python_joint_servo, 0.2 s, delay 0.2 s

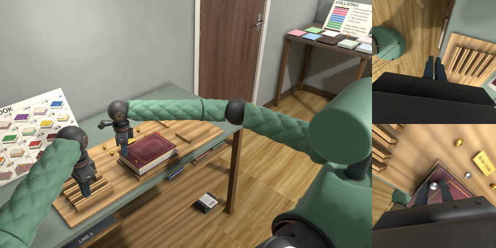R joints 80 12 -76 74 77 -98 6, 893 96 891, 0 0 -100, 80 -60 0, 28. L joints 114 65 -109 115 100 -88 -42, 687 374 1004, 1 0 -100, 100 0 1, 6. Torso joints 581. Base. Camera -32 616 1733, 60 -57 -56, -70 -72 -1
right.servo_j([1.398, 0.206, -1.335, 1.284, 1.344, -1.703, 0.108])
right.gripper.move(0.028)
left.servo_j([1.987, 1.134, -1.898, 2.004, 1.737, -1.537, -0.732])
left.gripper.move(0.006)
torso.move(0.581)
base.move(0.000, 0.000, 0.000)

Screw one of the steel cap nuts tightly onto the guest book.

right.servo_j([1.429, 0.212, -1.385, 1.284, 1.387, -1.672, -0.778])
left.gripper.move(0.008)
